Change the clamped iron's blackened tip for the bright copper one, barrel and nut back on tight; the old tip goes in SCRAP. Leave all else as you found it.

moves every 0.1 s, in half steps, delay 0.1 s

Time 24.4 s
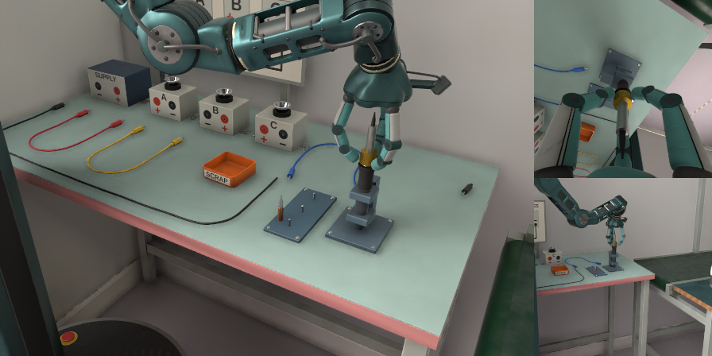C530 R543590425500600500433500426030t500477653i520512653m480511652e471546428

R501500502500610500500
R501500502500604500500
R501500502499566498500
R501500502499524498500
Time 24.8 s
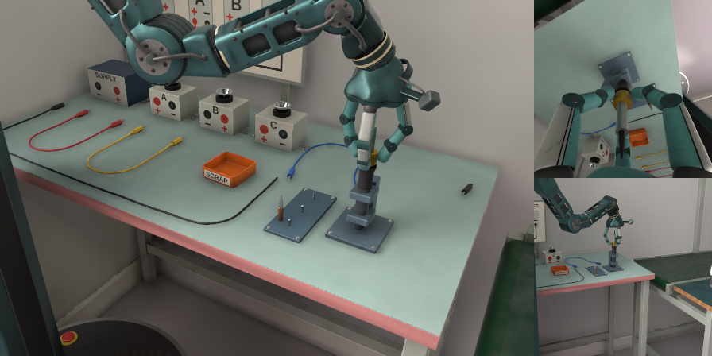C530 R543590425500600500400500493030t500477653i521512653m480511652e464552434

Rt500500499
hold
Rt500504500i497498500m502499501
R498500501500496500500t500505500i495497500m504498500
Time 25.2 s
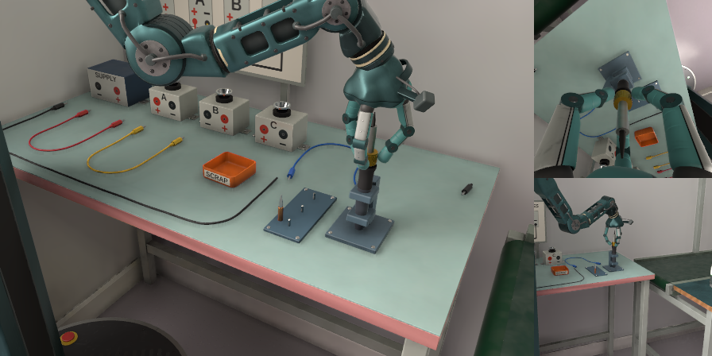C530 R544590425501600500400501498030t500477652i521512653m480511652e463552435

R498500501500492500500
R499500498501482502500t500501500i495497500m505497500
R500500500501466502500t500502499i497498499m502499499
R498502501500434500500t500506497i493496496m506497497
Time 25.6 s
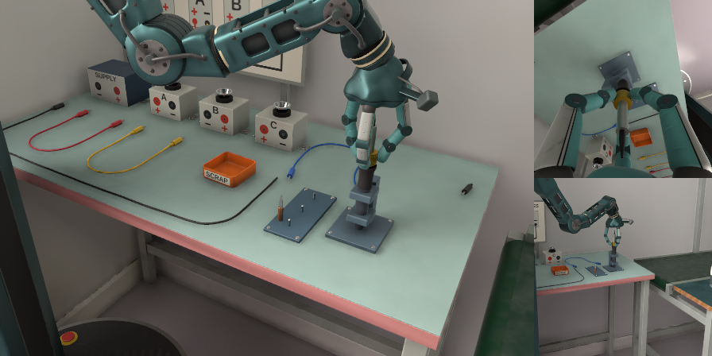C530 R543590425500600500401500487023t500479653i517510654m483510653e464552434

R499502498500406500500t500507497i492495495m507496496
R500500500500392500500i493496496m505497497
R500500500500388500500
R500500500500388500500
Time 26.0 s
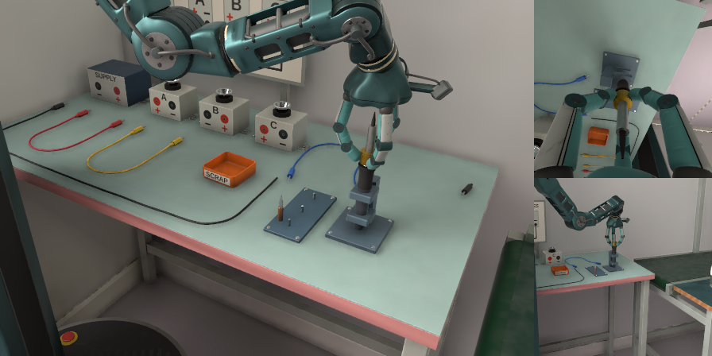C530 R543590425500600500440500420021t500480652i517510652m484509652e470546428

R500498500500388500500i493495497m505497498
R500498500500388500500
R501498502502396499500
R499498503502436499500
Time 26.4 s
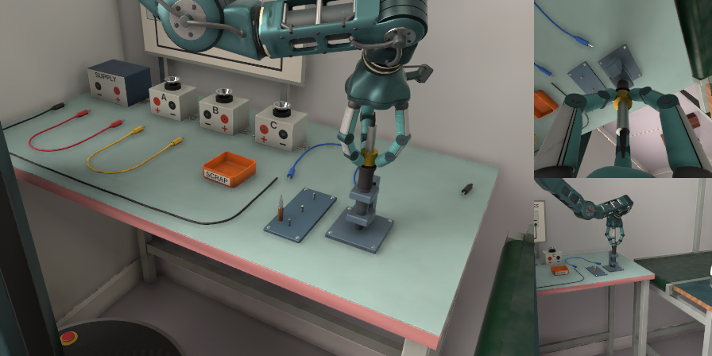C530 R543590425500600500508500400021t500480652i517510653m484509652e479537425

R499498503500476500500
hold
hold
R498500501500504500500t500504498i494496497m504497498
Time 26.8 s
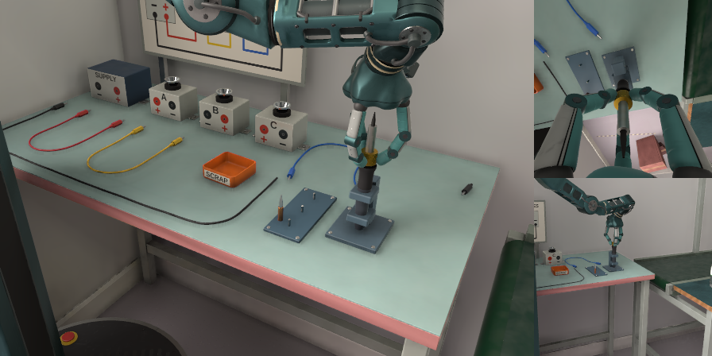C530 R543590425501600500527500404021t500481652i517510653m484509652e484531425

R498500501500508500500t500501499i498499499m502499499
R498500501500520500500t500499500i501500500m499500500
R499500503500536500500t500499500i501501500m499501500
R500500500500566500500t500498500i501501500m498501500
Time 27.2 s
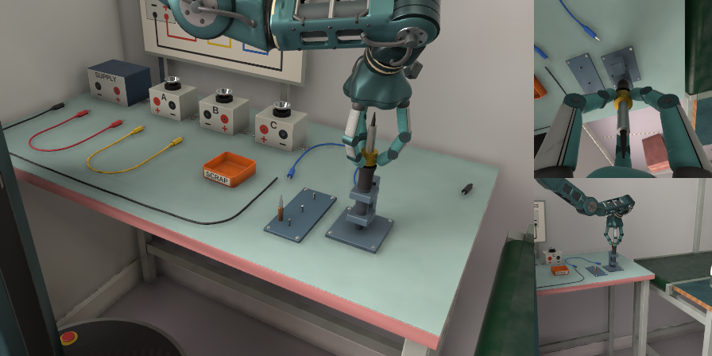C530 R543590425500600500513500401025t500480652i519511653m483510653e482534425

R500500500500596500500t500497500i502501500m498501500
R500500500500610500500
R498500501500610500500t500499500m498501500
R498500501500610500500i500500499
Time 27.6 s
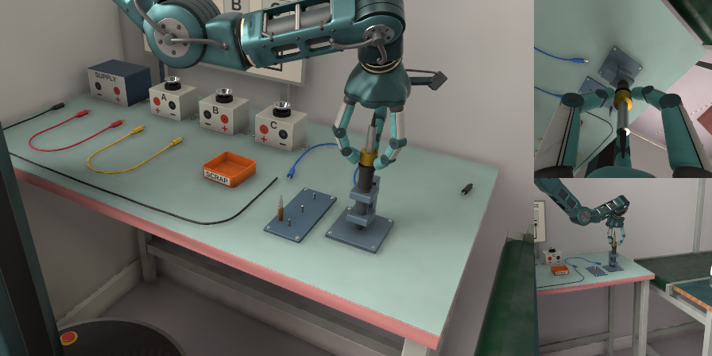C530 R543590425500600500450500414029t500477652i520512653m481511653e474543426

R498500501500612500500
R501500502500612500500
R501500502500604500500
R501500502501564497500
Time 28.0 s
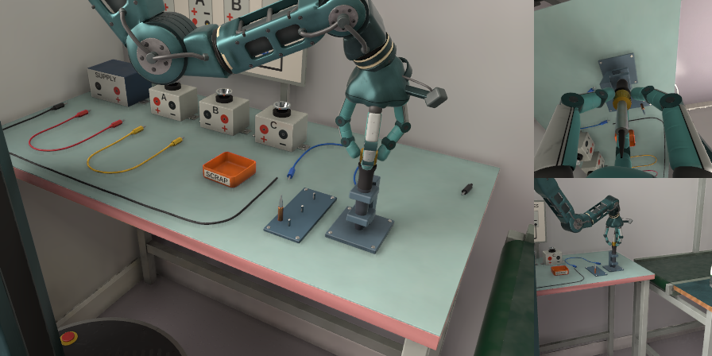C530 R543590425500600500402500478029t500477652i520511652m480512653e465551432

R501500502499524498500
hold
hold
R500502500500496500500t500502500i498499500m503499500
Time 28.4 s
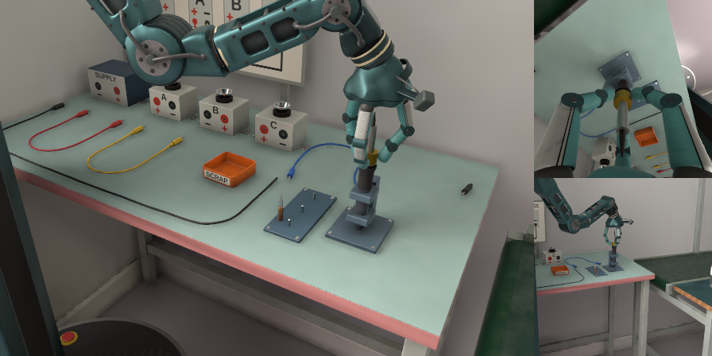C530 R543590425501600500400501498029t500477652i520511652m480512653e463552435

R500500500500492500500t500505500i496498500m504497500
R497500499500482500500
R497500499500466500500t500502500i496498500m505497500
R497500499501434502500t500502499i498499499m503499499
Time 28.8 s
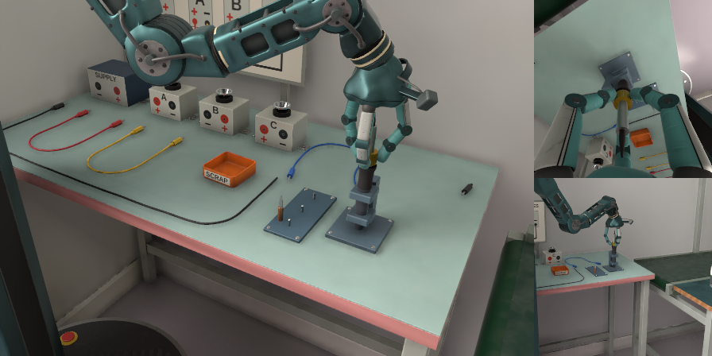C530 R543590425501600500401501488024t500479653i518510653m483510653e463552434

R500500500501404502500t500506498i494497497m506497497
R500500500500392500500t500507497i494496497
R500500500500388500500t500508497i493496497m506496497
R500500500500388500500
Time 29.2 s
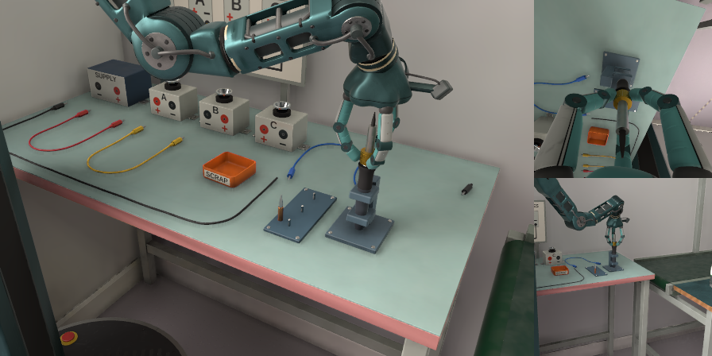C530 R543590425500600500432500427022t500480653i517510652m485509652e468548429

R500498500502388499500
R500498500502388499500i493495497
R501498502500396500500
R499498503500436500500
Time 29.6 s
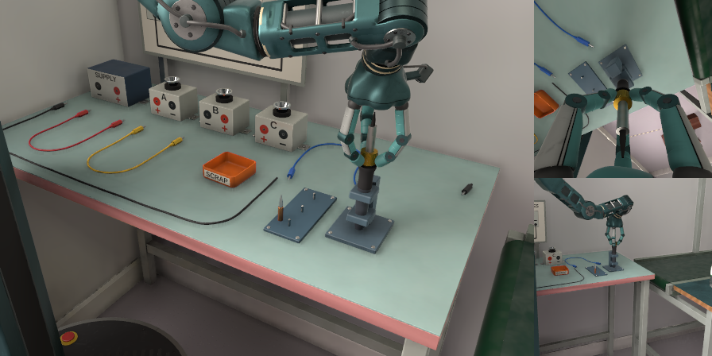C530 R543590425500600500517500401021t500480653i517510652m484509652e482533425

R499498503500476500500
hold
hold
R499500503500504500500t500505498i495496497m505497497
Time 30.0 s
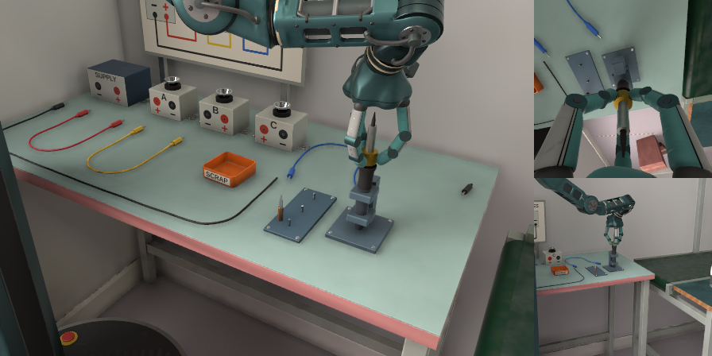C530 R543590425500600500527500404021t500481652i517510653m484509652e484531425

R500500500500508500500t500501499i498499499m502499499
R498500501500520500500t500499500i501500500m499500500
R499500503500536500500t500499500i501501500m499501500
R500500500500566500500t500498500i502501500m498501500
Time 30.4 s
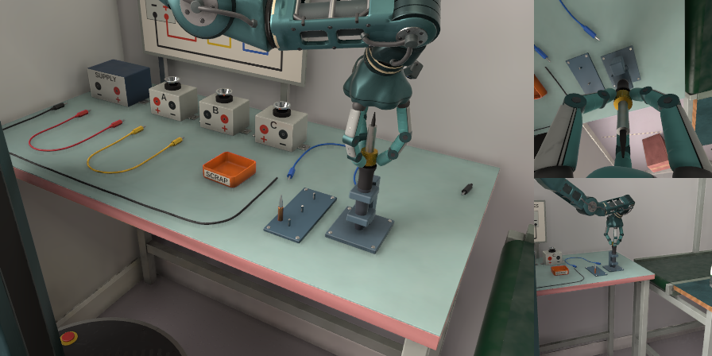C530 R543590425500600500513500401024t500480653i519511653m483510653e482534425

R500500500500594500500t500497500i502501500m498501500
R500500500500608500500
R498500501500612500500t500499500m498501500
R498500501500612500500
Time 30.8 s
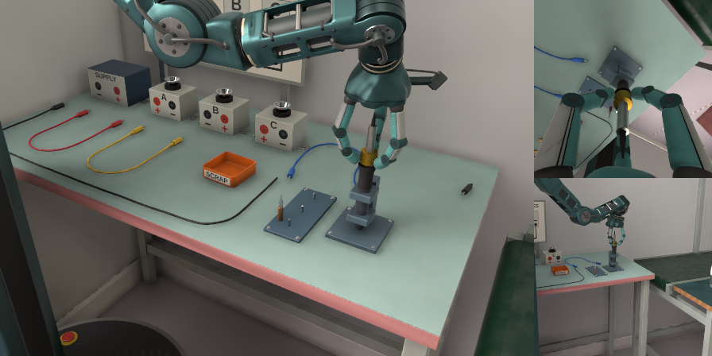C530 R543590425500600500450500413029t500477653i520512653m481511653e474543426

R498500501500612500500
R501500502500612500500
R501500502500604500500
R501500502499564498500
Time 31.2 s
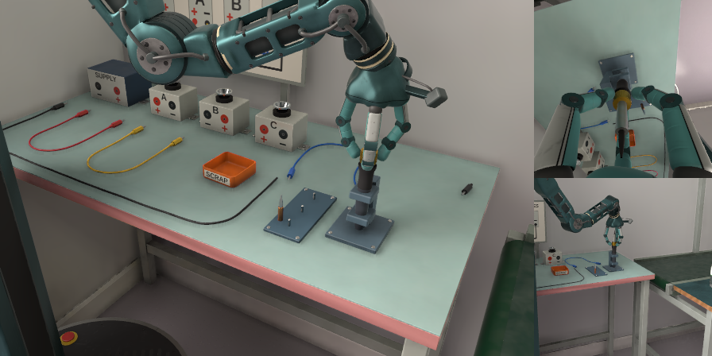C530 R543590425500600500402500478030t500477653i520512653m480511653e465551432

R501500502499524498500
hold
hold
R498500501500496500500t500503500i497498500m503498500
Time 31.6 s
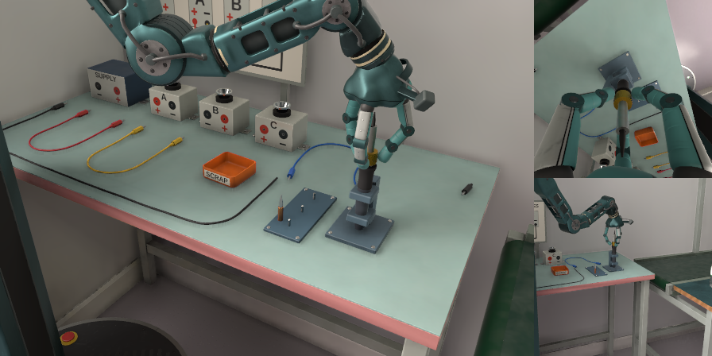C530 R544590425501600500400501498030t500477653i520512653m480512653e463552435

R498500501500492500500t500505500i495497500m505497500
R500500500500482500500t500505500
R500500500501466502500t500501500i495497500m505497500
R499502498501434502500t500503498i496498498m504498498
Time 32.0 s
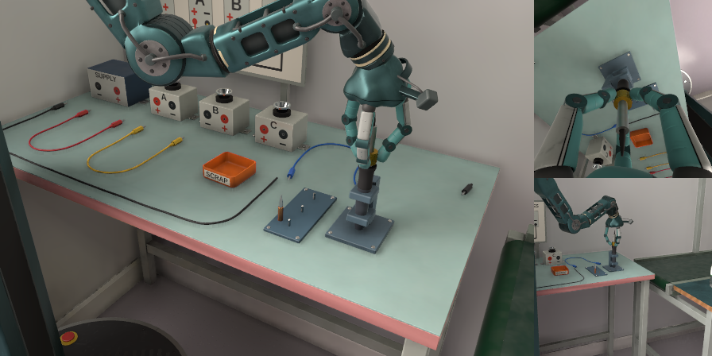C530 R543590425501600500401501487024t500480653i518510653m483510653e464552434

R499502498500404500500t500507497i491495495m507496496
R500500500500392500500t500507497i493496496m506497496
R500500500500390500500
R500500500500388500500
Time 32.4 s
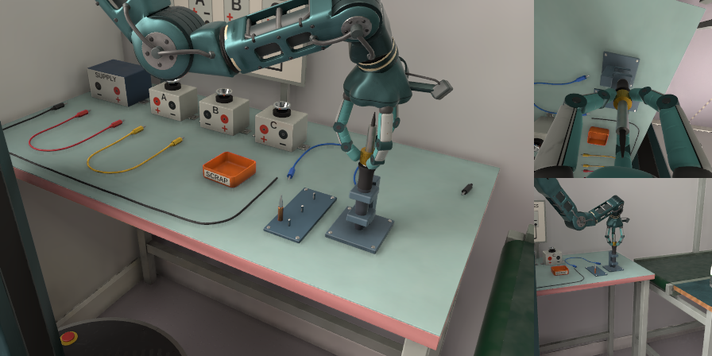C530 R543590425500600500440500420021t500480652i517510653m485509652e470546428

R500498500500388500500i493495496
R500498500500388500500
R500498500502396499500
R499498503502434499500
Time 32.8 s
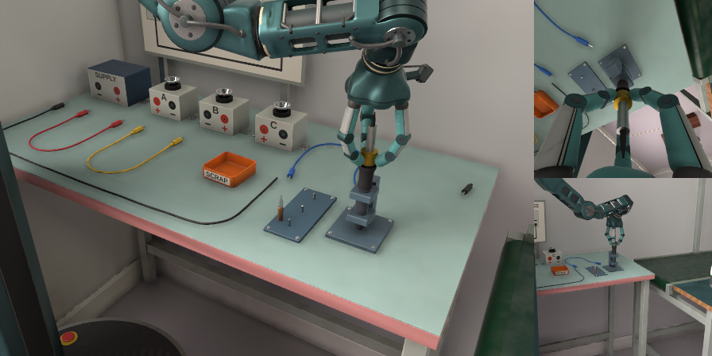C530 R543590425500600500508500400021t500480652i517510652m484509652e479537425

R499498503
R499498503500496500500
hold
hold
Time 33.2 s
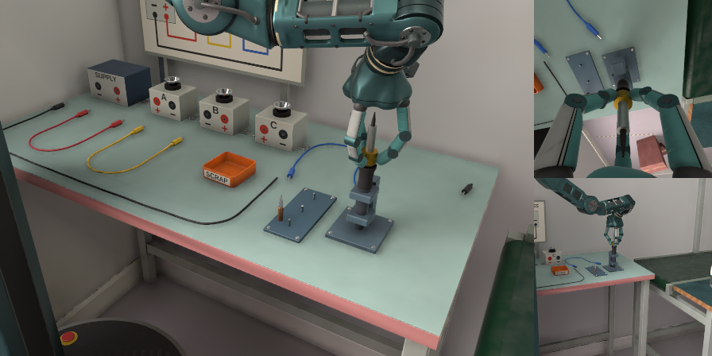C530 R543590425501600501527501404021t500481652i517510652m484509652e484531424

R501498502498504501500t500504498i494496497m505497498
R501498502498508501500t500501499i498499499m502499499
R499498503500520500500t500499500i501500500m499500500
R498498501502534499500t500499500i501501500m499501500
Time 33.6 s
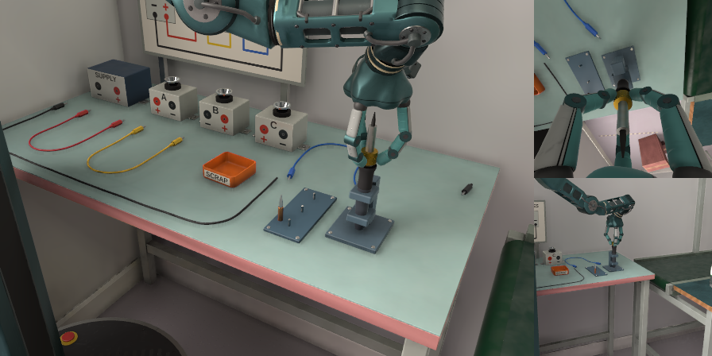C530 R543590425500600500523500403023t500480652i517510653m484509652e484531425

R500500500500566500500t500498500i502501500m499501500
R500500500498596501500t500497500m498501500
R498500501500610500500t500498500
R498500501500612500500
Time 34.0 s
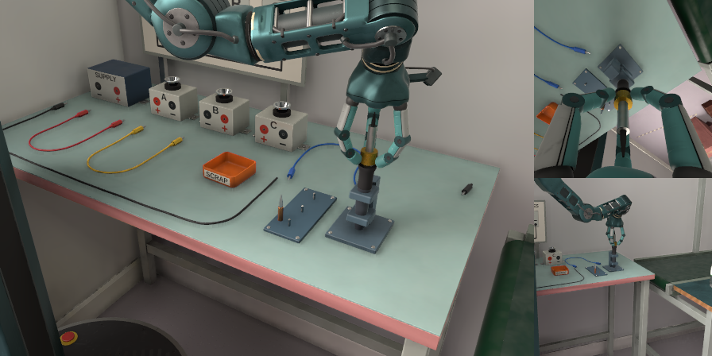C530 R543590425500600500459500409028t500477652i519511653m481511653e474543426

R498502501500612500500m499501500
R500500500499610498500
R500500500500610500500
R501500502500604500500
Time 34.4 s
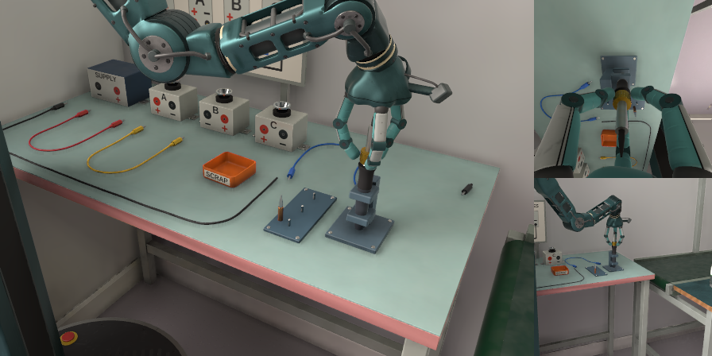C530 R543590424500600500405500468029t500477652i520511653m480511653e465551432

R501500502499566498500
R501500502499524498500
hold
hold
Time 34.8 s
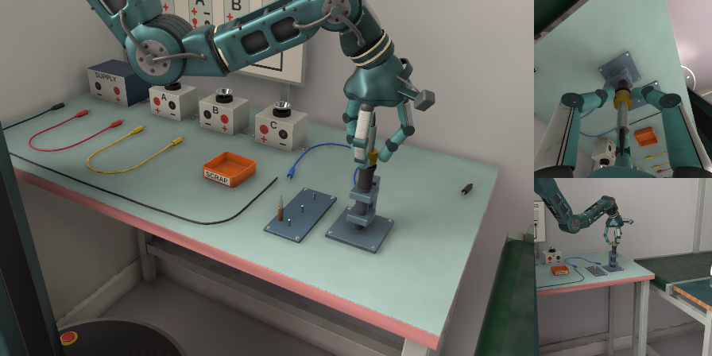C530 R544590425501600500400501498029t500477652i520511653m480511653e464552435

R498500501500496500500t500503500i497498500m503498500
R498500501500492500500t500505500i495497500m505497500
R500500500501484502500
R500500500501470502500t500499500i499499500m502499500
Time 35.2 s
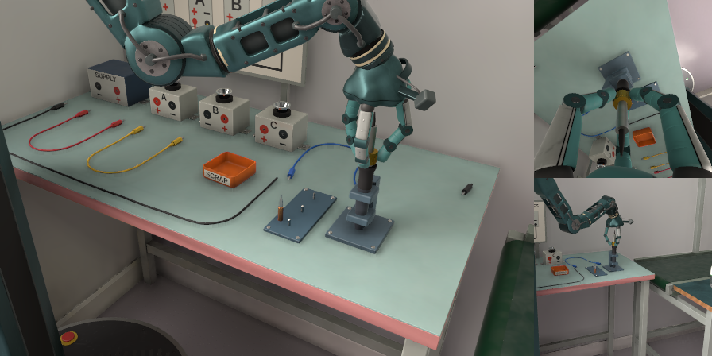C530 R543590425500600500400500491024t500479653i517510653m483510653e464552434

R498502501500436500500t500503498i495497497m504497497
R499500498500406500500t500506497i491495495m507496496
R502498499500392500500i493496497
R502498499500390500500i493496497
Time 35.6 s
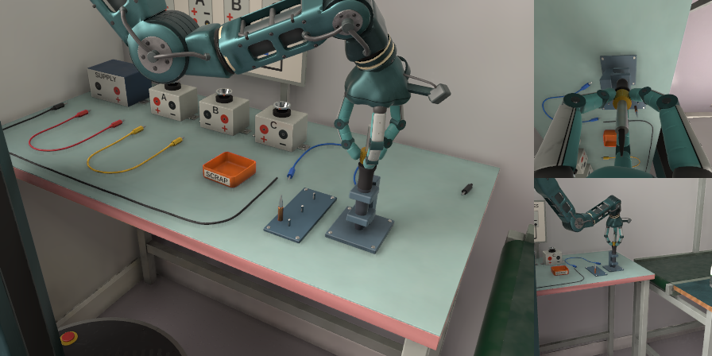C530 R543590425500600500417500444022t500479652i516509652m485509652e466550431

R500496500502390499500
R500494500502388499500
R501494502500388500500
R501494502500396500500
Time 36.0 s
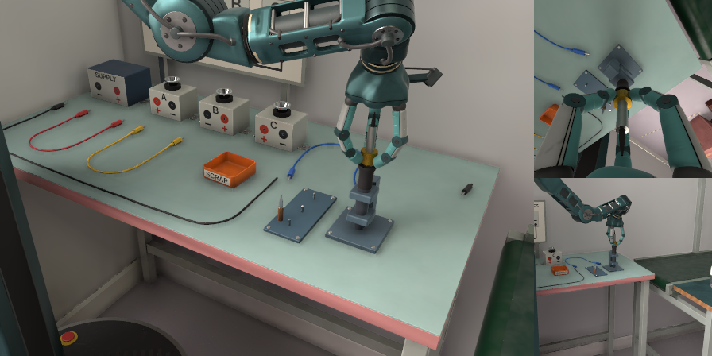C530 R543590424500600500496500400022t500480652i517510653m485509652e479537425

R499492503502436499500
R499492503502476499500
hold
R499496503
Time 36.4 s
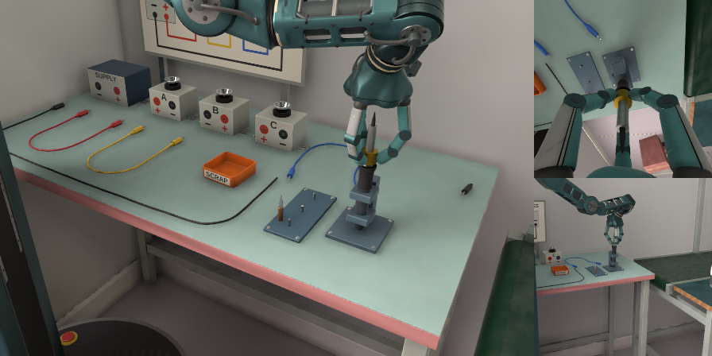C530 R543589425500600501525501403022t500480652i517510653m484509652e484531424

R498498501500500500500i492495495
hold
hold
hold
R499496503497506499500t500504499i493496497m504497498
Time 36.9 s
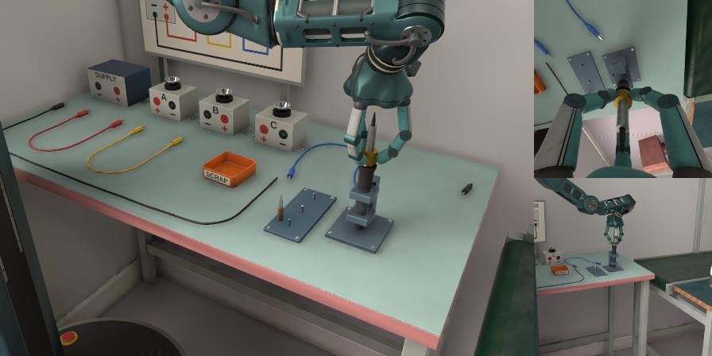C530 R543589425500600501526501403022t500480652i517510652m484509652e484530424

R499496503497510499500t500502499i497498499m502499499
R499496503499518498500t500499500i501500500m499500500
R500498500500532500500
R500500500498564501500t500498500i501501500m499501500
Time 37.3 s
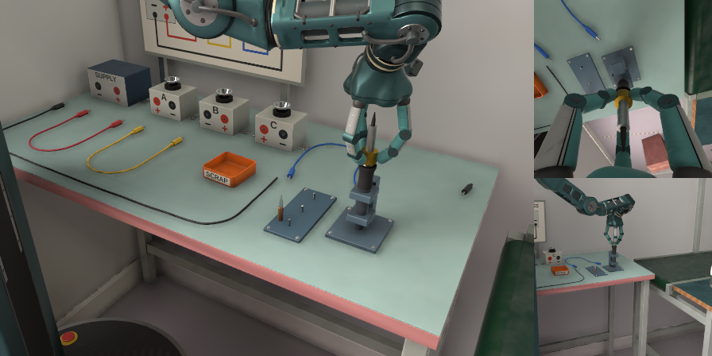C530 R543589425500600501519501402023t500480652i518510653m483510652e483532424

R500502500498596501500t500498500i501501500
R498504501500610500500
R498502501502610499500m499501500
R498502501500610500500m498501500
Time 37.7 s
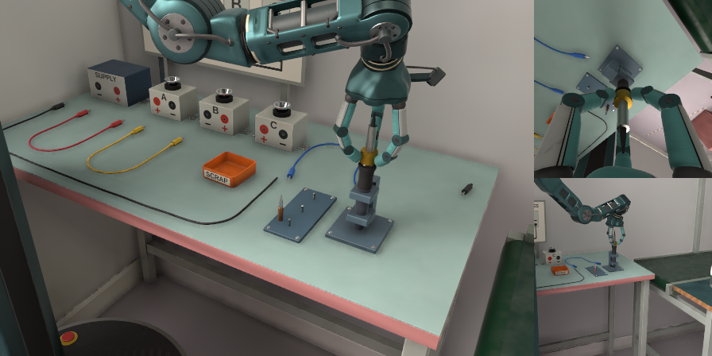C530 R543589425500600500449500414027t500478652i519511653m482510652e471546428

R498502501500610500500
R499502503500610500500
R501502502499602498500
R501502502499564498500
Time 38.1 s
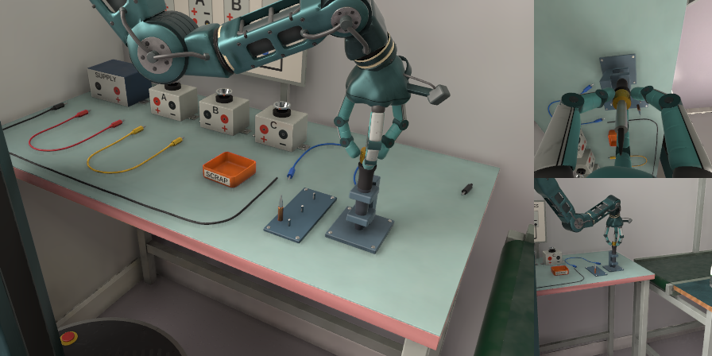C530 R543589425500600501402500478028t500477652i519511653m480511652e464552434

R500500500500524500500
R500500500
hold
Rt500502500i497498499m502499500
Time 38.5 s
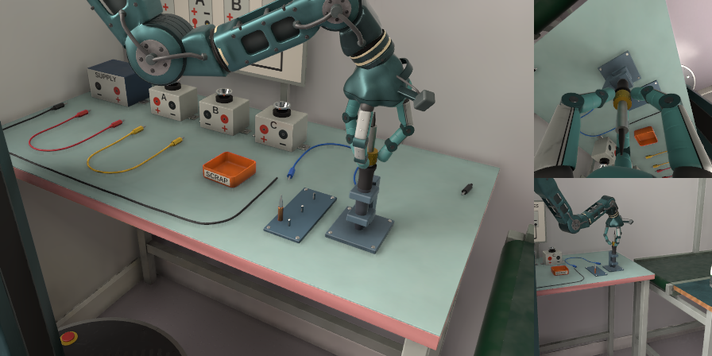C530 R543590425500600500400500497028t500477652i519511653m480511652e464552435

R500500500500496500500t500504500i495497499m504497500
R500500500500492500500t500504500
R500500500500484500500t500499500i499500500m505497500
R498500501500470500500t500502499i497498498m503498498
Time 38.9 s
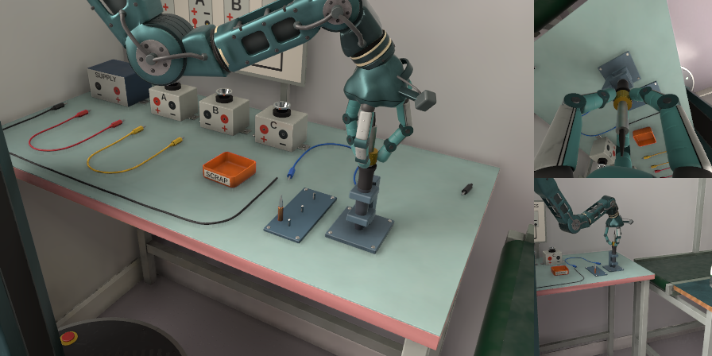C530 R543590425500600500400500493024t500479653i517510653m483510653e464552434

R498500501500438500500t500506497i492496496m507496496
R500500500500406500500
R502498499500392500500m504497498
R502496499500390500500i493495497
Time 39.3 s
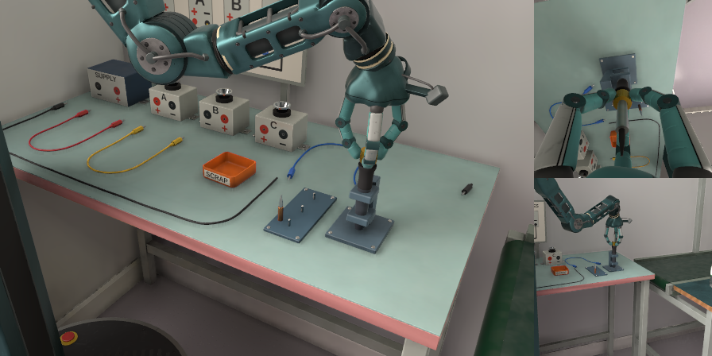C530 R543590425500600500417500444021t500480652i517510652m485509652e468548429

R502496499500390500500i493495497
R500494500500388500500i493495497
R500494500502388499500
R501494502502398499500
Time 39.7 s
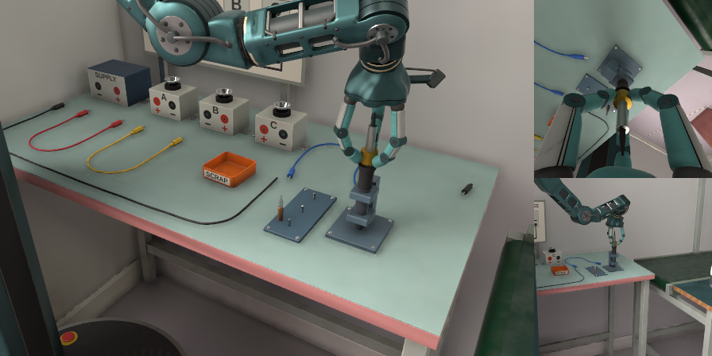C530 R543589424500600500486500401022t500480652i517510652m484509652e479537425

R499494503502436499500
R499494503500476500500
Ri493495496
Ri493494496m506497497
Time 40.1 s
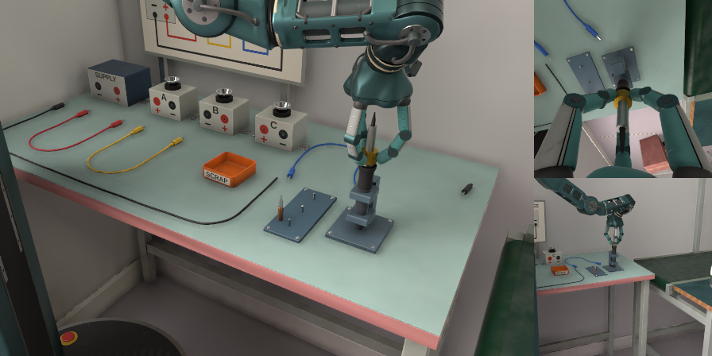C530 R543589425500600501524501403022t500480652i517510653m484509652e484531424

R498498501500500500500i493494496
Ri493494496
Ri493494496
Ri493494496
Rt500504499i494495497m505497498
R498498501500502500500t500502499i498498499m502499499
R499496503500506500500t500499500i501500500m499500500
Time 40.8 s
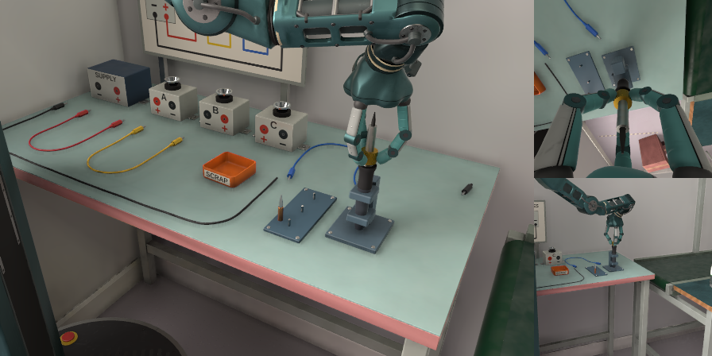C530 R543589425500600500525500403022t500480652i517510653m484509652e484531424

R499496503500516500500
R501498502500528500500t500498500i501501500m498501500
R500500500500556500500
R499502498500588500500t500499500
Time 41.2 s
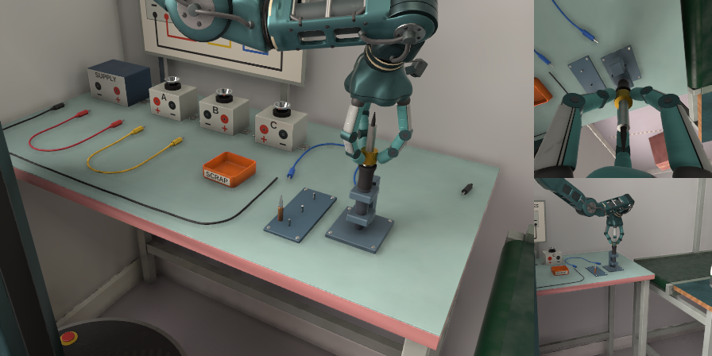C530 R544589425500600500501500400026t500478652i519511653m482511653e480535425

R497502499500606500500
R498502501500610500500i501501500m499501500
R498502501500610500500t500499500
R498502501500610500500
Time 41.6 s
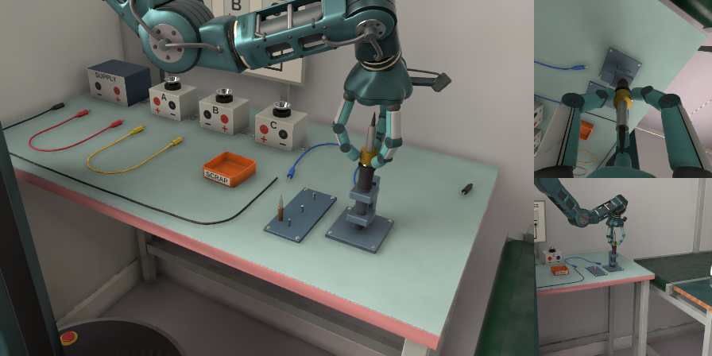C530 R543589425500600500436500423027t500478652i519511653m481511653e471545427

R499502503500610500500
R501502502500608500500
R501502502499574498500
R501500502499530498500
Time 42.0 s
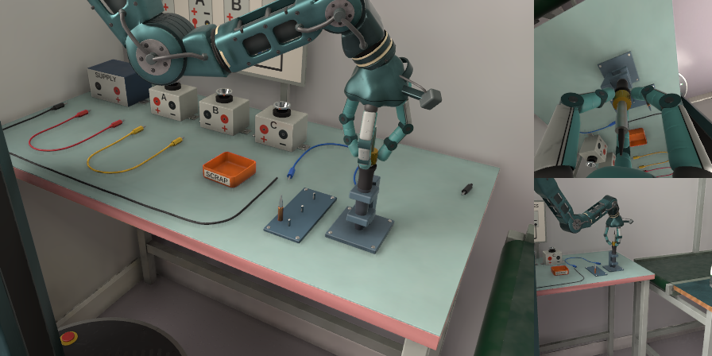C530 R543589425501600500400501495029t500477652i520511653m481511653e464552434

Rm499500500
hold
Rt500501501i498499500m502499500
R500500500500498500500t500504501i495497500m505497500
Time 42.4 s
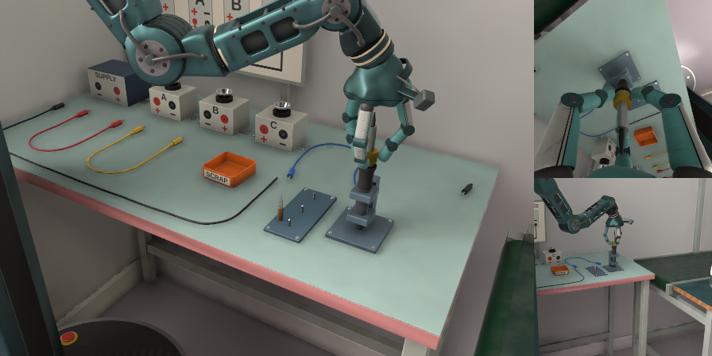C530 R543589425501600500400501497029t500477652i520511653m480511653e463552435

R500500500500494500500
R500500500500484500500t500506500i494497500m505497500
R500500500501474502500t500503498i496497498m504498498
R500502500501444502500t500506497i491495495m508496496
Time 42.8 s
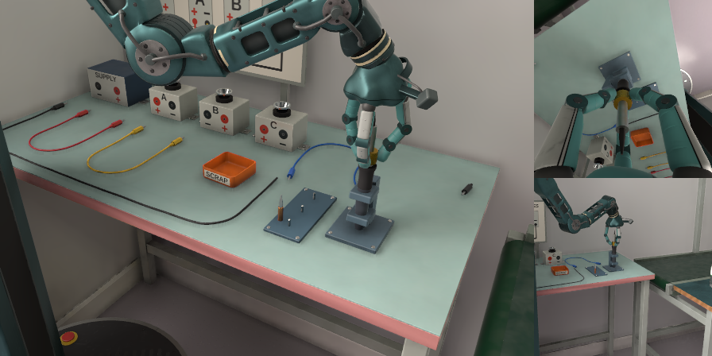C530 R543589425500600500401500486023t500480654i517510654m483510654e464552434

R500502500500412500500
R500498500500394500500t500506497
R500498500500390500500
R500496500500390500500
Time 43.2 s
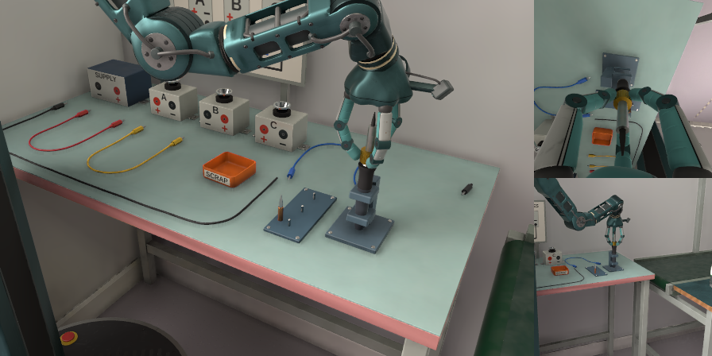C530 R543589425500600500435500424022t500480652i517510653m484509653e470547428

R500496500500388500500
R500494500502388499500
R500494500502392499500
R499494503502428499500
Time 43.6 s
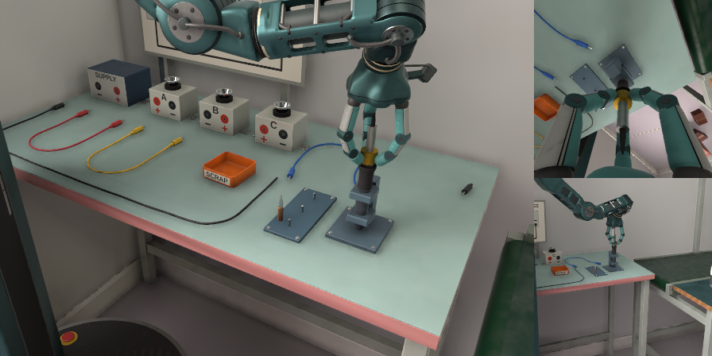C530 R543589425500600500512500401022t500480652i517510653m484509653e482534425

R499494503500470500500
hold
hold
R498498501500500500500
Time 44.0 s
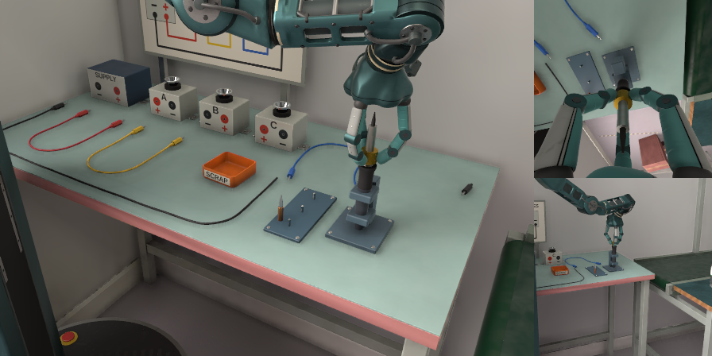C530 R543589425500600500525500403022t500481652i517510653m484509653e484531425

hold
hold
hold
R498498501
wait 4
R498496501500504500500t500503499i495497498m504498498
R500494500500508500500t500501500i499500500m501500500
